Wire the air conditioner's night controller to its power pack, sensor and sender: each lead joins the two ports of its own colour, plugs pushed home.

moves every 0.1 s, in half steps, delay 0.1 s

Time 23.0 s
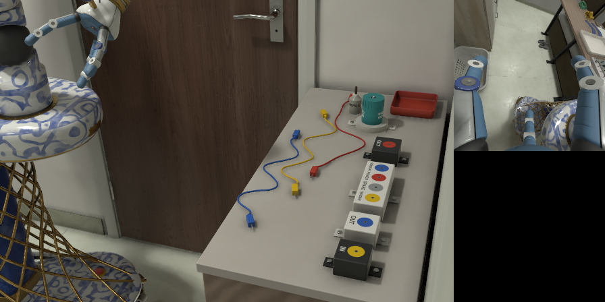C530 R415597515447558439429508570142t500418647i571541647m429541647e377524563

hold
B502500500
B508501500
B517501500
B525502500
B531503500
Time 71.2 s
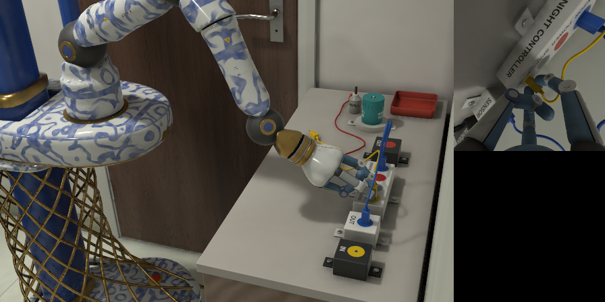C530 R560666491580558484558419494021t500528600i516510646m491504643e473564532

Ri504497501m494503499
Rt500500501i502498500m494503499
Ri500500499m494504501
Rt500500502i498502499m496502501
Rt500501502i497502499m499501501
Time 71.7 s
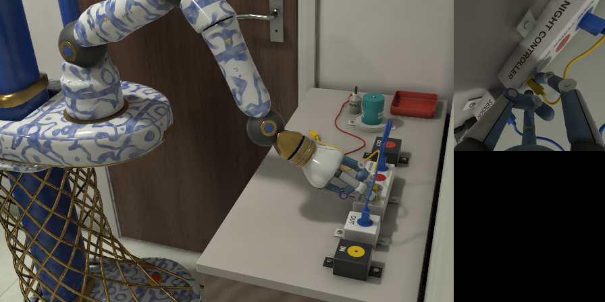C530 R560667491580558484558419494029t500528600i518508647m482509642e473565532

Rt500501502i499501500m501500502
Ri499500500
hold
Ri498500500
Ri498500501
R497496501
R479486508502502501500i498499500e495478515
R461474520503506503500e487460525
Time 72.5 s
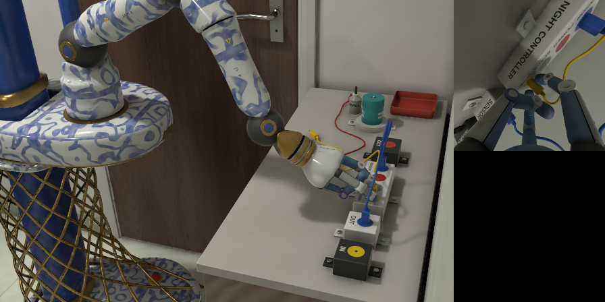C530 R560666491580558484558419494029t500529602i517510648m482510644e473564532

R458470529507516508500i498499498e481448538
R466474537513526515500i500500499m500500501
R478478545516530518500m501500501
R485480548519530517500i502501500m501500501
R491484549519530517500m501500501
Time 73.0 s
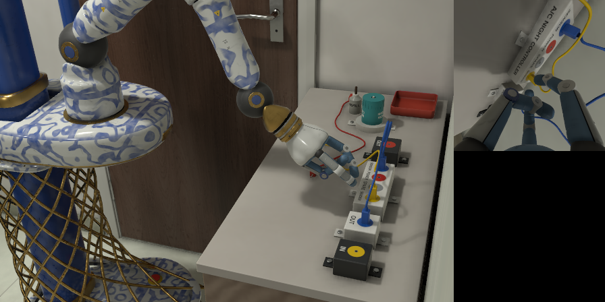C530 R550660499571567477563426477028t500529602i515509646m482510645e469552543

R497486547520530518500
R501488547521530516500
R502490545521528516500
R503492547523526517500
R502490545524526515500
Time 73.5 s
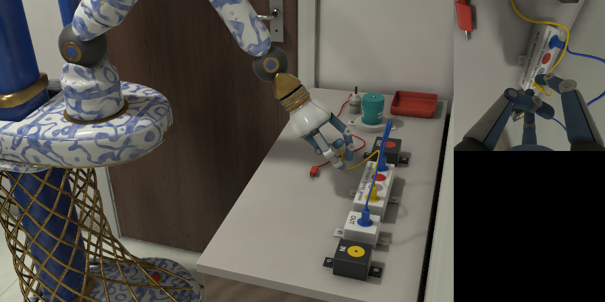C530 R549657511553581474562443447029t500529602i516510646m483510646e466546551

R503492543526526516500
R503494543526524516500
R503494543528524515500
R503494543528522515500
R503496543530520516500
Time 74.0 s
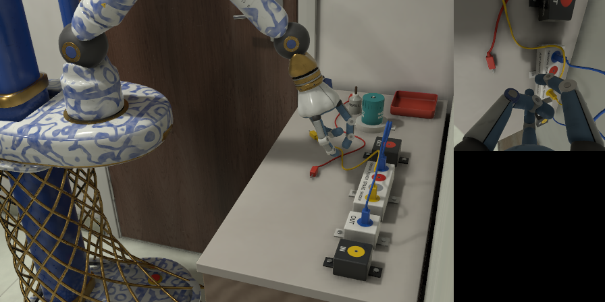C530 R549655524535593485553467422029t500529602i517510646m483510646e466546549

R502496545530518516500
R502496545532516517500
R502498545532514517500
R503500547532512517500
R502500549534510517500
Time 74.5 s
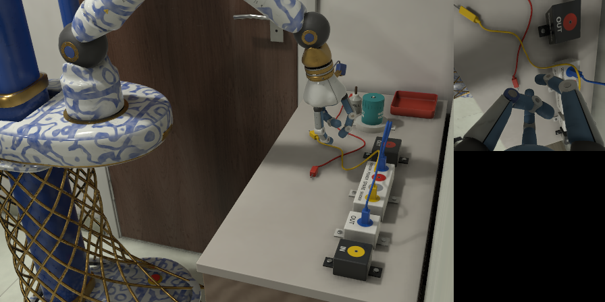C530 R549654537519598507542499409029t500529602i517510646m483510646e469551545

R502502549536506518500
R503504552535504520500
R502508554532500521500
R501510555531498523500
R501518557531496523500
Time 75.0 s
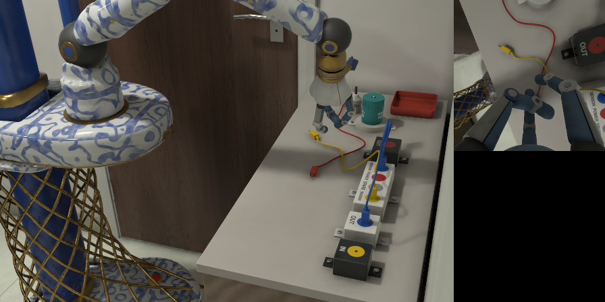C530 R549655552502593536534533412029t500529602i517510646m483510646e475561540

R501528557529492524500
R499538552525490522500
R498546543521490521500
R498544530514494513500
R495538520506498505500
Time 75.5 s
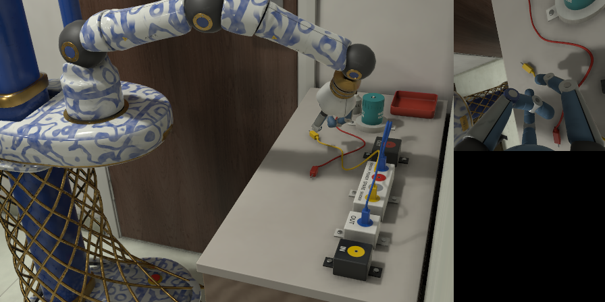C530 R548663566480580557529560426029t500529602i517510646m483510646e485584541

R496520509
hold
hold
hold
R500500500
hold
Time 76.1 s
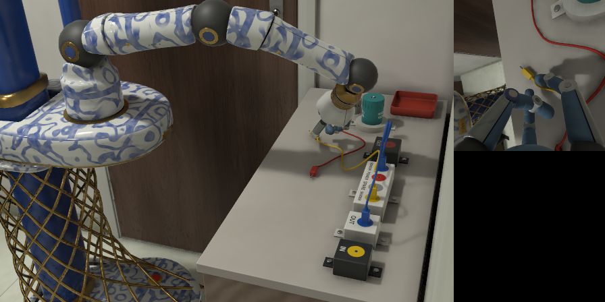C530 R548668569478578559528563428029t500529602i517510646m483510646e487588541

hold
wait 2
R492506523498498499500
R484516541498496499500
R487520534
R495522515
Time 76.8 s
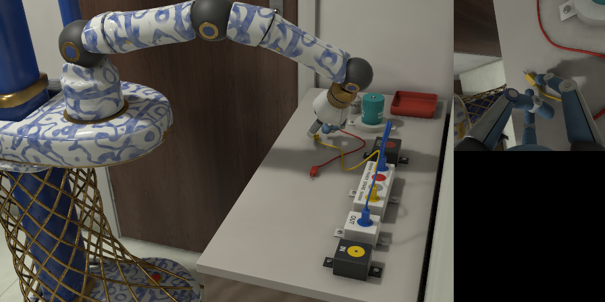C530 R545670574477578558530562428029t500529602i517510646m483510646e487586543

R498518505
R498510504
hold
hold
hold
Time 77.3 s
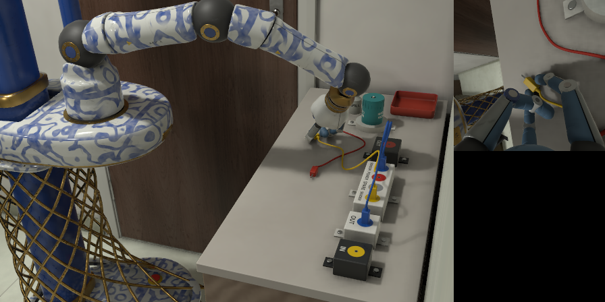C530 R545673576477578558530562428029t500529602i517510646m483510646e487587543

hold
hold
R500500500
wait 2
R500502500500494500500
R500502500502490501500
hold
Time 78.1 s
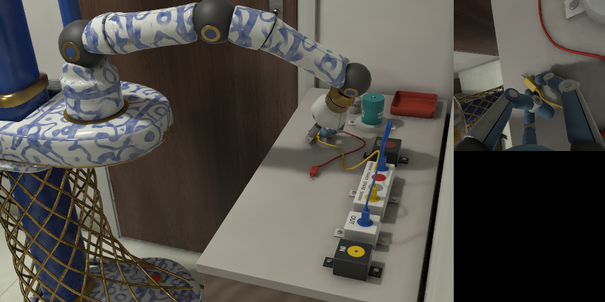C530 R545673576475578557532562429029t500529602i517510646m483510646e488588544

hold
Ri500500501m500500501
hold
Ri494497500m505497500
Ri487493493m513493493
hold
Ri491496494m510496494
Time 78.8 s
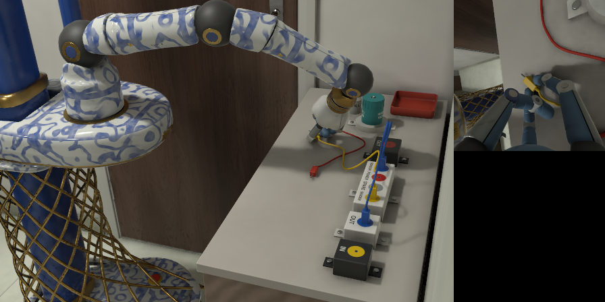C530 R545674576474578557533563429023t500529602i513507646m486507646e488590544

Ri492500496m509499496
Ri492501497m509501497
hold
Rt500499498i491500497m508500497
hold
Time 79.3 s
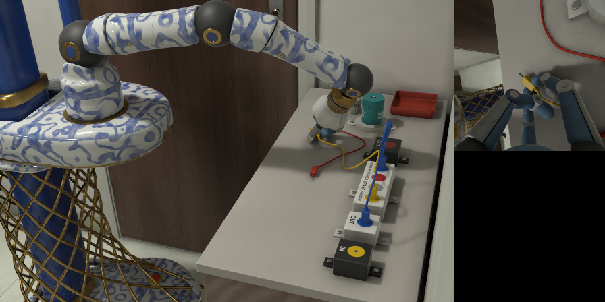C530 R545674576474578557533563429021t500529602i513505644m487505645e488590544

hold
hold
hold
R500472496
R497444488496498498500
R485426465490492493500
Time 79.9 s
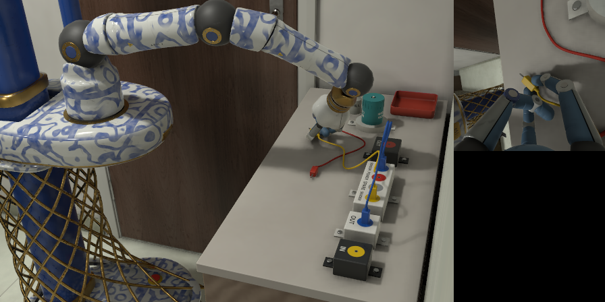C530 R545671575474578557533563429021t500528600i513505645m487505645e488588544

R477426439482486487500
R472438420477484483500
R472454411473484481500e455420482
R475470405472484479500
R478480407470484478500
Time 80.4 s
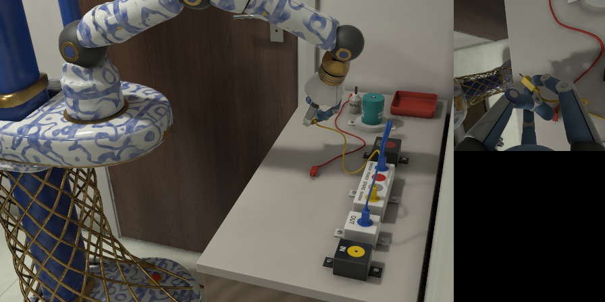C530 R540655558480589540548545425021t500528600i513505645m487505645e478566541

R479486410470486478500
R482488413471488476500
R485490412472488474500
R488492414472490474500
R491494413472492474500
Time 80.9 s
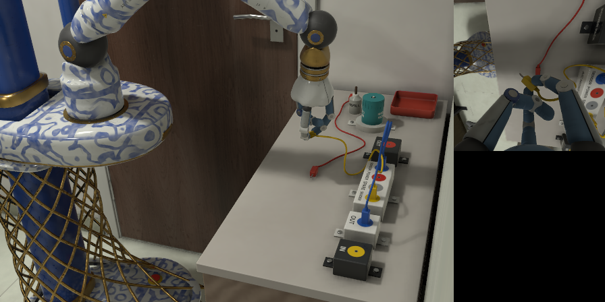C530 R535652533498599514564512424021t500528600i513505645m487505645e467551539

R493496413472492474500
R495498414472494474500
R496498415472496474500
R500498412470498473500
R501498410470498473500
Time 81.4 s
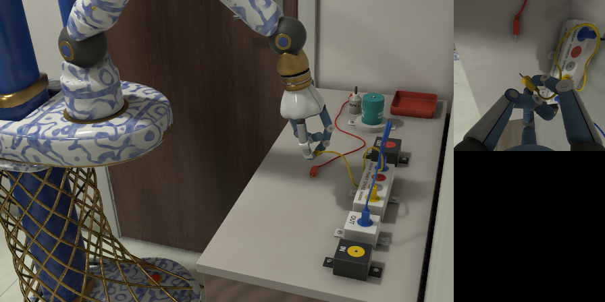C530 R534651509522597490567478430021t500528600i513505645m487505645e458544538

R503498409470500473500
R507500407470502473500
R510500404470502473500
R515500399469504475500
R518502396469506475500
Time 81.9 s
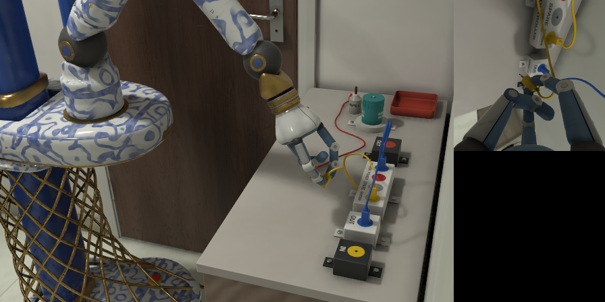C530 R536650483544583465558444440021t500528600i513505645m487505645e458544537

R522508398470506478500
R525514406476506480500
R527522420481506485500
R523528444487506490500
R517526468492504494500
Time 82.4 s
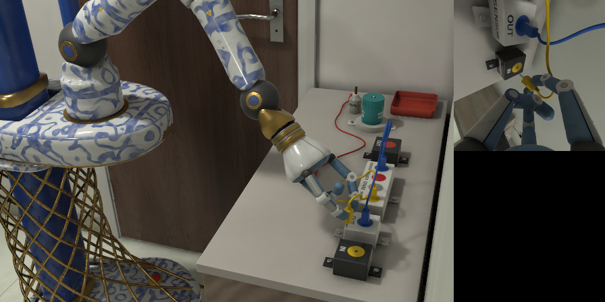C530 R542652456555564446543423453021t500528600i513505645m487505645e470557536

R508516486
hold
R500502500
hold
hold
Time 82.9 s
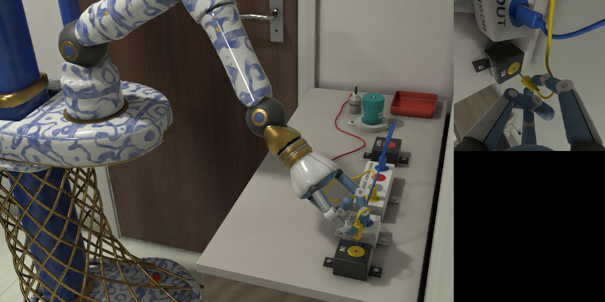C530 R545656452556560443540420455021t500528600i513505645m487505645e474563535

hold
hold
hold
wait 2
R500508500499500497500
R500516500498500495500
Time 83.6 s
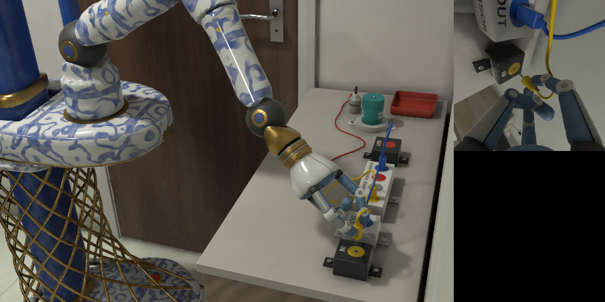C530 R545656452556560443540420455021t500528600i513505645m487505645e474563535

R500518500
R500512500
R500506500
R500506500
hold
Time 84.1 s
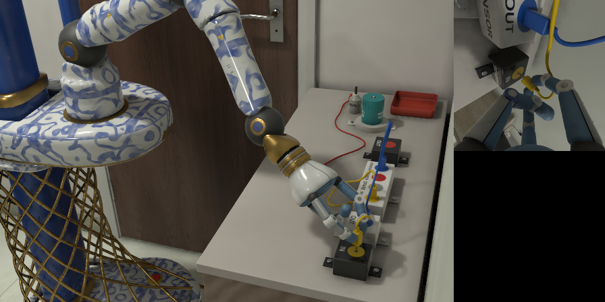C530 R545660452557558442538419456021t500528600i513505645m487505645e476566535

R501504498
hold
hold
hold
hold
R498504499
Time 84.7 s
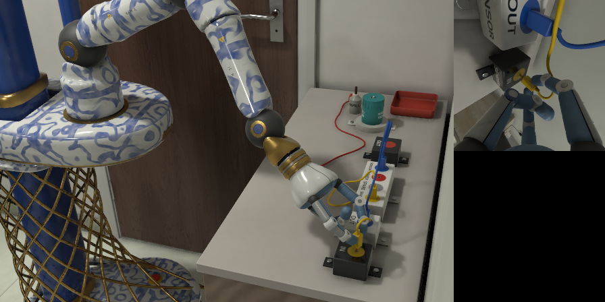C530 R545661452557558442538419456021t500528600i513505645m487505645e476567535

R498510499
R500514500
R500518500
R500520500
R499518502
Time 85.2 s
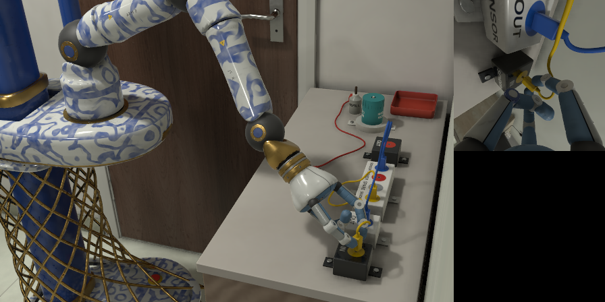C530 R545663452557558442538419456021t500528600i512507645m487507645e477569535

R500514500
R500514500
R500514500502500501500e504510500
R500512500e504508502
R500512500
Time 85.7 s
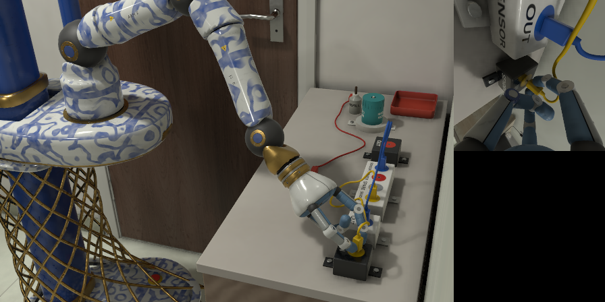C530 R545665452558558442538419456022t500528600i512508645m487508645e478570535

R500510500
hold
hold
Rt500501502i505503500m495503500
Ri506503499m494503499
Ri506503499m494503499
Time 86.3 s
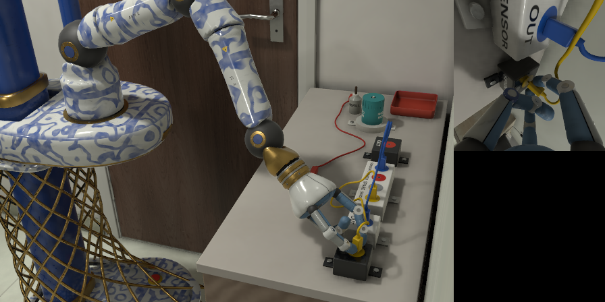C530 R545666452557558442538419456024t500528601i513509645m487509645e478571535

Rt500500499i504502500m497502500
Rt500499498i501500501m500500501
Ri499498502m502498502
hold
Rt500500501
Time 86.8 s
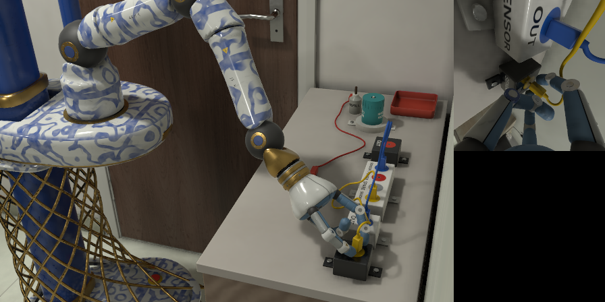C530 R545667452557559443538419455030t500528600i518511646m482511646e478571535

hold
Rt500501502
hold
Rt500500501
R500498500
R503482499499498502500
R505466498497496503500
R505458498497496503500
R505460498497498503500
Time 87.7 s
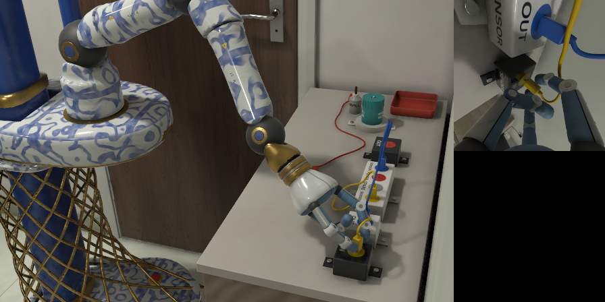C530 R545663452557559443540419457028t500528603i517509646m484510646e477569535

R503476499
R502490501
hold
hold
hold
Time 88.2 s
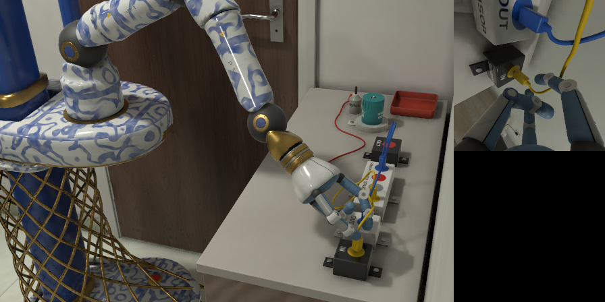C530 R546658452557558442541419458028t500528603i517509646m483509646e476566536

Ri494497501m506497501
hold
Ri494497501
Ri493497499m507496499
Rm507496498
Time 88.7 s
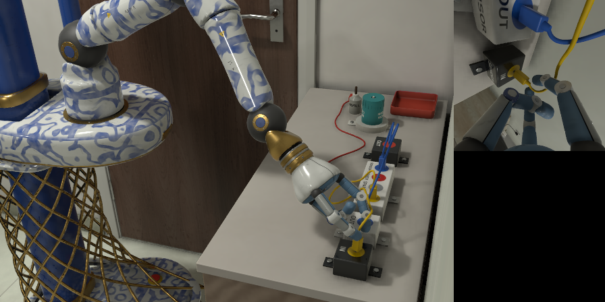C530 R546658451557558442541419459022t500528602i512507647m486508648e476566536

hold
Ri497499500
Ri496498499
Ri495497499
Ri494497497
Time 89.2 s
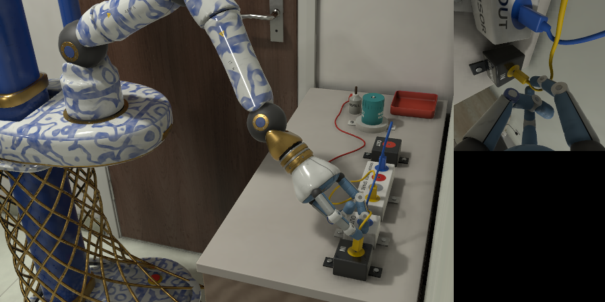C530 R546657452557558442541419459018t500528603i508505647m488507648e476566536

Rt500500497i493497497
Rt500499497i493497496
Ri493497495
R500504500
R498512499i494498496
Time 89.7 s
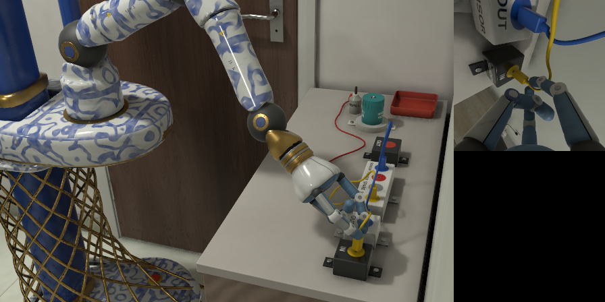C530 R546657452557558442541419459017t500527600i507504647m488507648e476565536

R498522499
R497526501t500501501i494498497m505496498
R496526500i494494497
R496522498t500501502i495492498m509493497
R498522499i497487497m509491496
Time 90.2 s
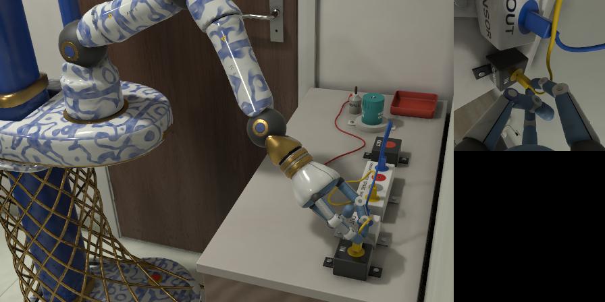C530 R546660452558558442540418459019t500528600i506508646m488509649e477568536

R498516499501500503500t500499498i497486497
R501516498
R501508498i497486497
R500500500i497486496m508493496
R498496499
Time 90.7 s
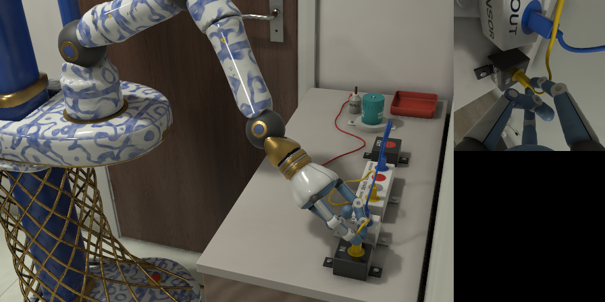C530 R546660452558557442541418459016t500527599i507505647m488507649e477568536

R498496499
hold
R499498502t500501502i499504499
Rt500501503i499508499m508497497
Rt500501502i499511499m508496496
